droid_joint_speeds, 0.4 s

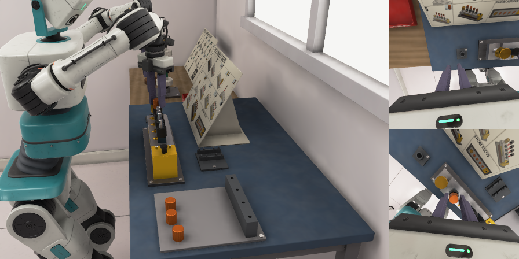R joints 121 7 -103 96 120 -79 45, 374 32 149, 0 0 -100, 61 -79 0, 36. L joints 113 66 -88 121 -70 105 -119, 353 284 180, 0 0 -100, 7 -100 0, 21. Torso joints 333. Base. Camera 294 -1216 627, 15 89 -43, 99 -17 -1

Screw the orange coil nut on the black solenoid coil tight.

[-0.21, 0.04, 0.23, 0.01, -0.21, -0.20, -1.84, 0.72, 0.00, 0.00, 0.00, 0.00, 0.00, 0.00, 0.00, 0.84, 0.000, 0.000, 0.000, 0.000]
